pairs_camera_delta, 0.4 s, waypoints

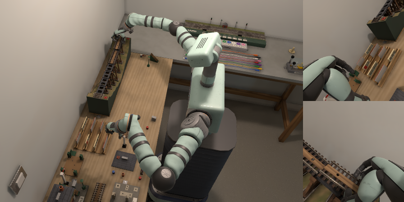R -227 -404 1901, -9 76 64, -99 -16 5, 20, tips 14 16 91, 14 60 92, 6 38 53. L -188 165 1366, -7 65 76, 90 36 -23, 39, tips 13 -4 104, 13 -74 105, 5 -36 62. Base. Camera 1394, 7 -64 -76

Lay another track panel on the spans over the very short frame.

R: position x=+1 y=+2 z=+4 rotation rx=-0.9 ry=-0.1 rz=+0.3 grip=-16 thumb thumb_x=+1 thumb_y=+17 thumb_z=-6 index index_x=+3 index_y=-17 index_z=-8 middle middle_x=+0 middle_y=+0 middle_z=+0 | L: position x=+1 y=+0 z=+0 thumb thumb_x=+0 thumb_y=+0 thumb_z=+0 index index_x=+0 index_y=+0 index_z=+0 middle middle_x=+0 middle_y=+0 middle_z=+0 | base forward=+0 left=+0 turn_left=+0.0
